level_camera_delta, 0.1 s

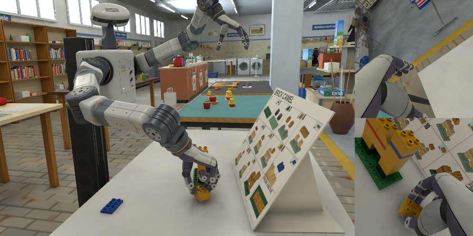R 47 352 711, 0 100 -1, 92 1 38, 26, tips 15 27 124, 23 68 125, 6 68 125, -10 40 63, -21 39 57. L 235 -25 1257, 0 100 0, -97 0 25, 96, tips 15 12 123, 21 -106 124, 4 -106 125, -13 -107 122, -28 -104 102. Base. Camera 383, -1 22 98, 100 4 0

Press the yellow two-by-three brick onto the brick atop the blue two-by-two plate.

R503461512500508499485t504533487i498482494m499483493r500500497l501501497 L500500500 B500500500
